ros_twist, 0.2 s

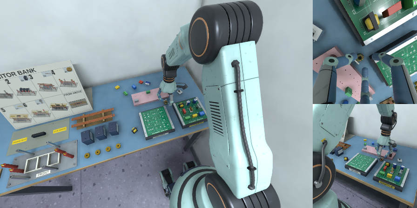R 443 6 850, -18 5 -98, -53 84 14, 42, tips 0 -29 146, 24 15 146, -25 15 146. Base. Camera 41 191 1489, 52 -15 -84, -28 -96 0

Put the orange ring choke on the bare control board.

twist: {linear: {x: -0.004, y: -0.005, z: -0.019}, angular: {x: -0.10, y: -0.57, z: 0.43}}
gripper: {position: 0.042}
thumb: {thumb_x: 0.000, thumb_y: 0.000, thumb_z: 0.000}
index: {index_x: 0.000, index_y: 0.000, index_z: 0.000}
middle: {middle_x: 0.000, middle_y: 0.000, middle_z: 0.000}
cmd_vel: {linear: {x: 0.000, y: 0.000}, angular: {z: 0.00}}
